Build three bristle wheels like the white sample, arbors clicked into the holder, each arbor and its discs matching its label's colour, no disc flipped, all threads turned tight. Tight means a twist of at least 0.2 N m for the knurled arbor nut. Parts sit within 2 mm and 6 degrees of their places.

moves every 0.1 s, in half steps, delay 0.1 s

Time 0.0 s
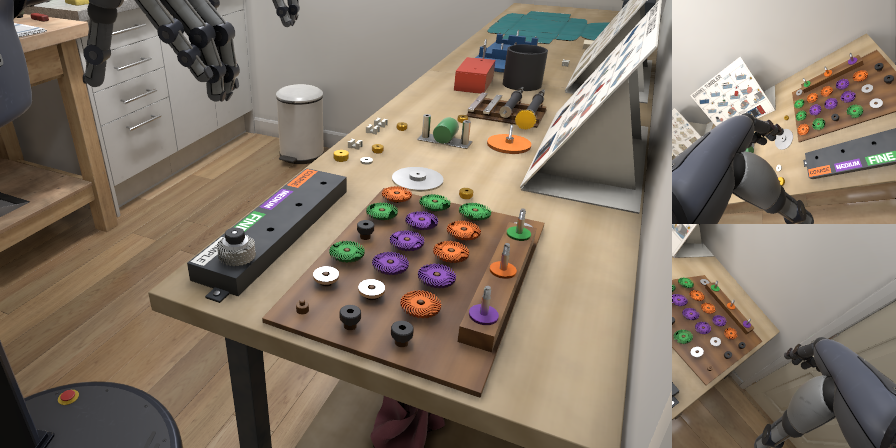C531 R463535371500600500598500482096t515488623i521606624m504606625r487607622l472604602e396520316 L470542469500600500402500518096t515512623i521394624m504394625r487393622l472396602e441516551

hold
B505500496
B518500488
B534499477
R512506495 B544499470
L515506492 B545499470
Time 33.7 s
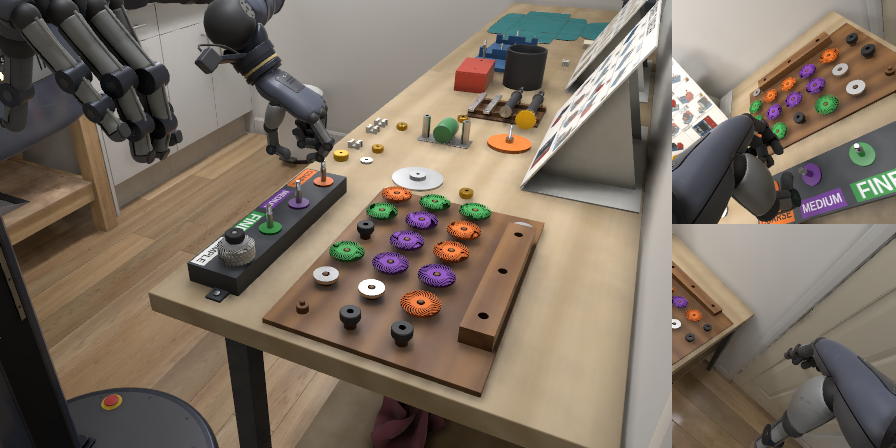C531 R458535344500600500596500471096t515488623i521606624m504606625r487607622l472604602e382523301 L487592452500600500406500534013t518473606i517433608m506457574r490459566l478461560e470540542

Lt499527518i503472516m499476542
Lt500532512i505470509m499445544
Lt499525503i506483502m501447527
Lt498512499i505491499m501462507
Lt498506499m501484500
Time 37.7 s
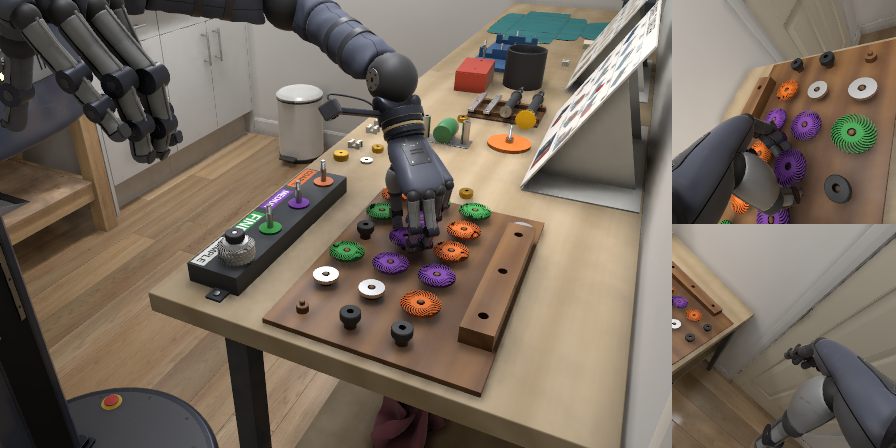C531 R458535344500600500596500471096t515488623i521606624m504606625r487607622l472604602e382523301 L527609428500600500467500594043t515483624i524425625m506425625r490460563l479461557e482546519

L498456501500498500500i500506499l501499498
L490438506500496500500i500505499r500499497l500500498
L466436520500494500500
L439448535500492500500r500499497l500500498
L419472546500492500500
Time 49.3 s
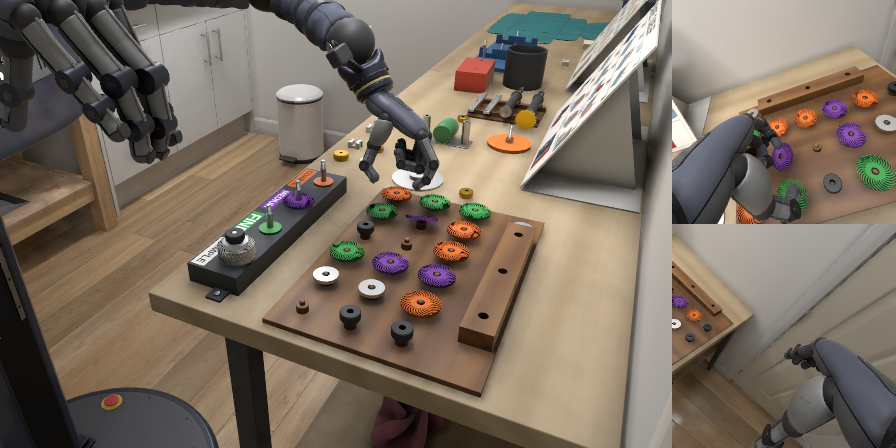C531 R458535344500600500596500471096t515488623i521606624m504606625r487607622l472604602e382523301 L525598444486594468406497533031t515485614i515421615m506456572r490460564l479460558e471542539

L536544496489470509500i500494500r500500502l500500502e510522478
L526540497492476508500r500500502e507518483
L515524500495486503500r500500501l500500501e502512492
hold
hold
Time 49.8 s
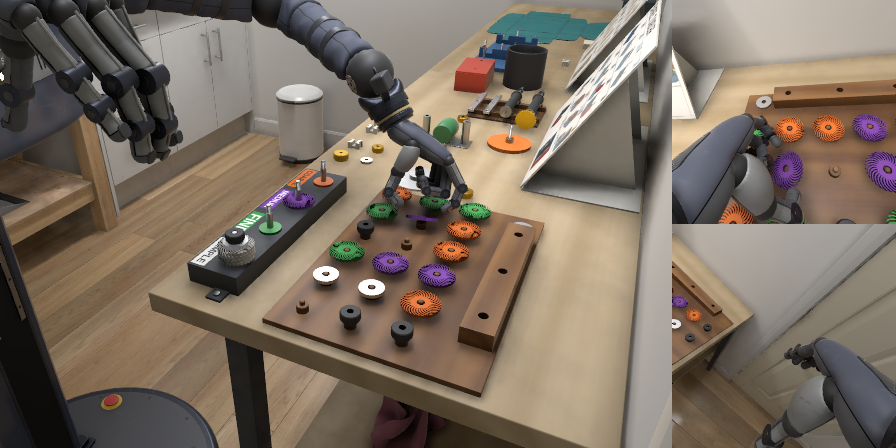C531 R458535344500600500596500471096t515488623i521606624m504606625r487607622l472604602e382523301 L534608442487589456401491511037t515489613i515417615m506456574r490460565l478461559e474548534

L498498499500500500500
L500500500
L501504504
L500506506
L501510504
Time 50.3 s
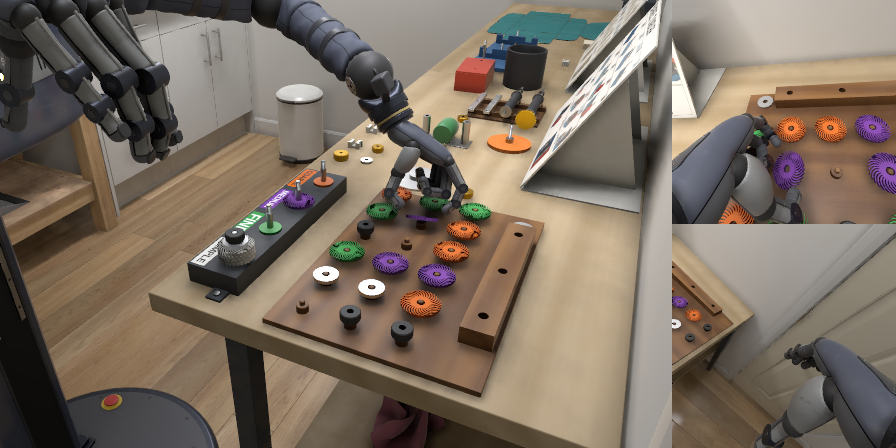C531 R458535344500600500596500471096t515488623i521606624m504606625r487607622l472604602e382523301 L534608443488589456401491510037t515489613i515417615m506456574r490460566l478461559e473548534

L500514500
L497514495
L498512493
L499508496
L501506498
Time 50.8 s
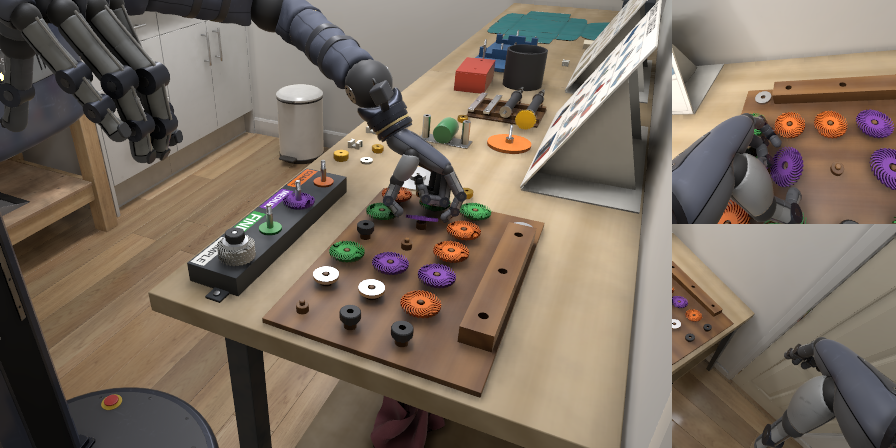C531 R458535344500600500596500471096t515488623i521606624m504606625r487607622l472604602e382523301 L534612442488589456401491510037t515489613i515417615m506456574r490460566l478461559e473549534

hold
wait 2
L498500499t501495493i501505493
L498502499
L498504499t500496495i500504495
L501504498t500495498i500504499
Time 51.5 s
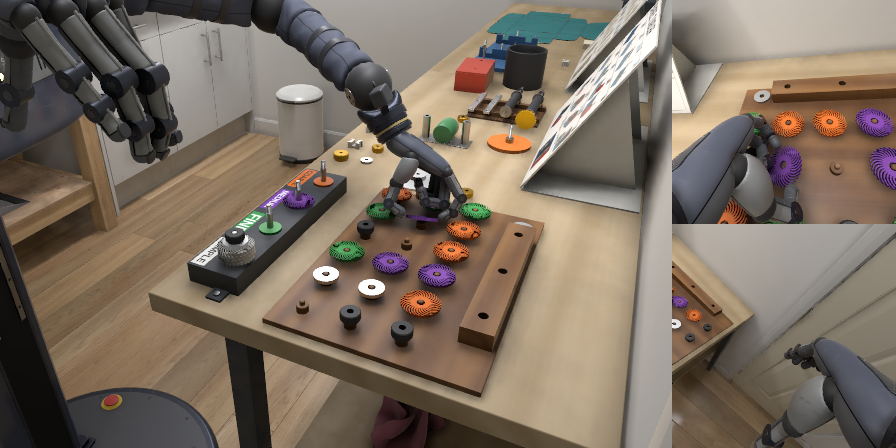C531 R458535344500600500596500471096t515488623i521606624m504606625r487607622l472604602e382523301 L534612442488589456401491510031t516485608i516422609m506456574r490460566l478461559e473550533

L501502498t500495500i500505500
Lt501495500i501505500
Lt500499499i500501499
L500502500t500496499i500504499m500500498r500499498l501500499
Lt500495498i501505498m500500497r500500497l501500497
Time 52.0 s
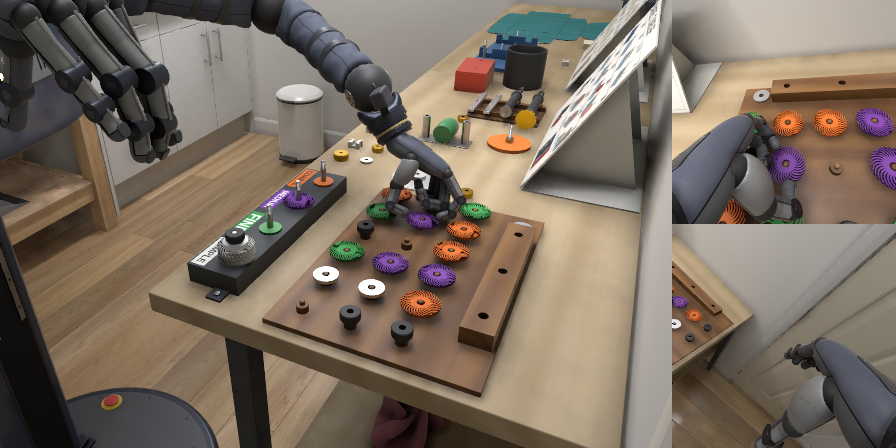C531 R458535344500600500596500471096t515488623i521606624m504606625r487607622l472604602e382523301 L534613442488589456401491510026t516482607i516425608m506456574r490460566l478461559e474550533

L500500500t500495499m500500497r500500497
L500494500m500500497r500500497l501500497
L500488500m500500497r500500497
L500480500m500500497r500500497l500500498
L498472499502500501500
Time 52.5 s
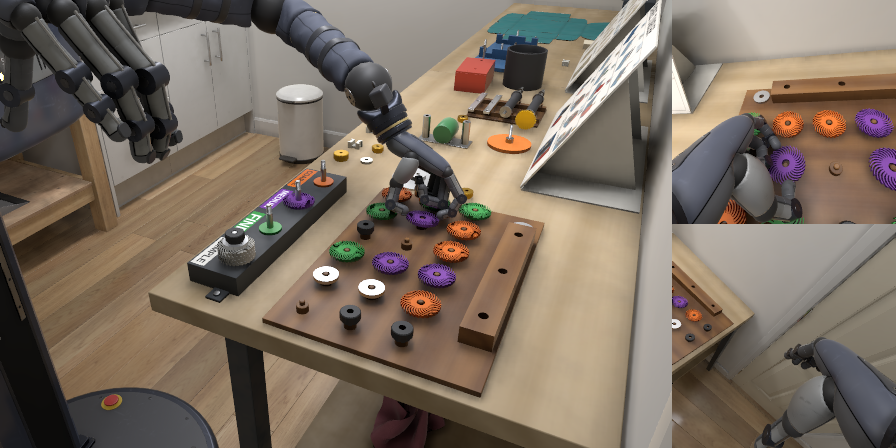C531 R458535344500600500596500471096t515488623i521606624m504606625r487607622l472604602e382523301 L534612442488589456401491510026t516482607i516424608m506456570r490460561l479460556e474550533

L496452499507500498500m500500497r500499497l500500498
L487436501514500495500
L457436505520502495500t501495499m500500497r500499498l500499498e501462513
L425450510522502494500e495464519
L405472515524502494500m500499498r499499498l500499499
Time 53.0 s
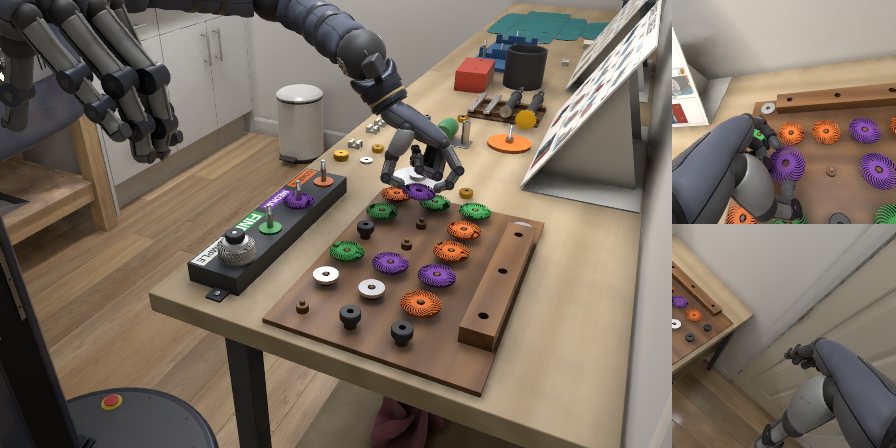C531 R458535344500600500596500471096t515488623i521606624m504606625r487607622l472604602e382523301 L530599443490593464401493510026t516482607i516424608m506456565r490459558l479460553e474544535

L396490517524502494500
L393500518524502494500
L391502518524500494500m500500499r500498499l500499499
L394502516524500494500e508494492
L401504514522502494500
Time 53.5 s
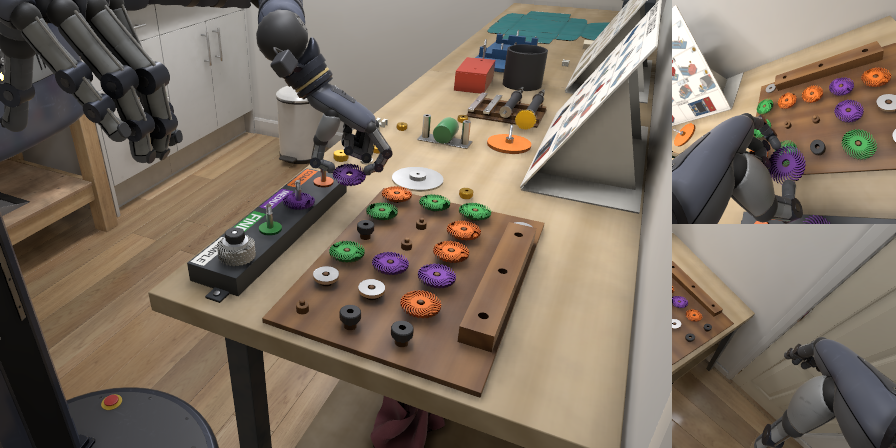C531 R458535344500600500596500471096t515488623i521606624m504606625r487607622l472604602e382523301 L503596448496599485400498510027t516482607i516424608m506455563r490458556l478459552e472541539

L426510511519502497500
L453518506515502498500
L479516502
L494508500502500501500
hold
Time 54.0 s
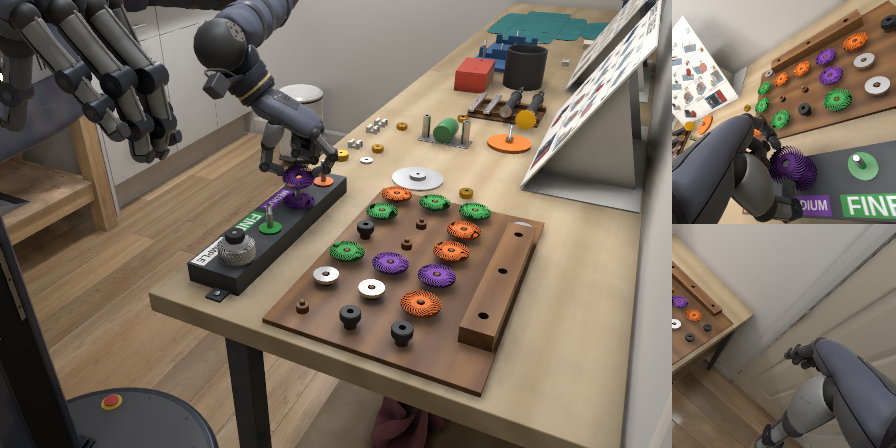C531 R458535344500600500596500471096t515488623i521606624m504606625r487607622l472604602e382523301 L487598451501600500401501511027t516482607i517424608m506455563r490457556l478458551e475543534

hold
L496500505485500502500
L497502510470500504500
L497502510462500502500
L498500506462500502500
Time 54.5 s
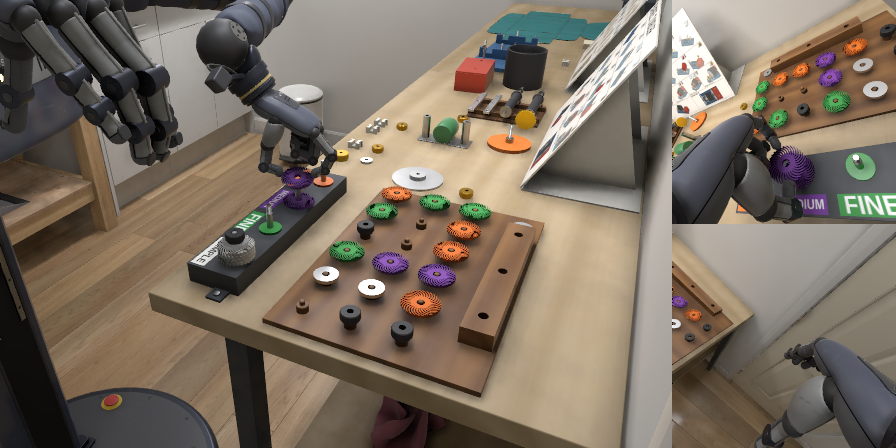C531 R458535344500600500596500471096t515488623i521606624m504606625r487607622l472604602e382523301 L486599452499599490401500510027t516482607i517424608m506455563r490457556l478458551e470543540

L499502504470500502500
L501504502479500500500
L500510500489500501500
L500516500496500501500
L500522500
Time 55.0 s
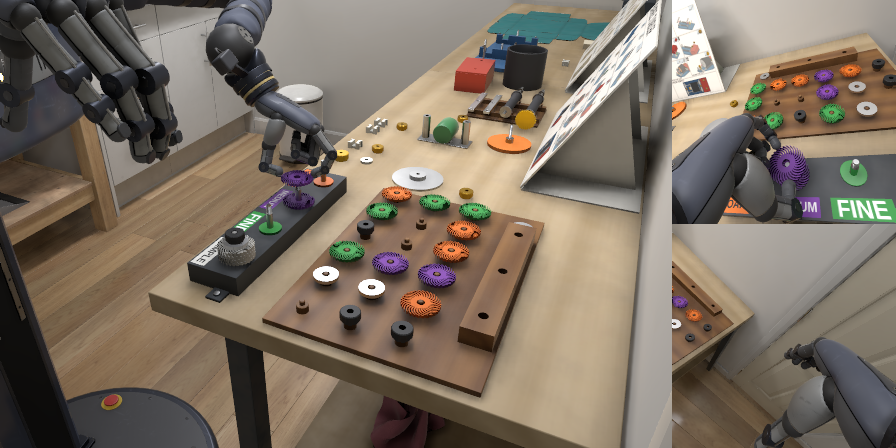C531 R458535344500600500596500471096t515488623i521606624m504606625r487607622l472604602e382523301 L486599452497594467401501510027t516482607i517424608m506455563r490457556l478458551e461544551

L500528500
L500528500
L498528499e503506497
L498520499
L500510500
